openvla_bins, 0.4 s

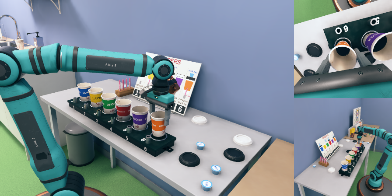R 52 90 977, -2 93 38, -72 -27 64, 70. Base. Camera 572, 2 -93 -37

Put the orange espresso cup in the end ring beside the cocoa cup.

128 135 130 128 128 128 152 128 128 128
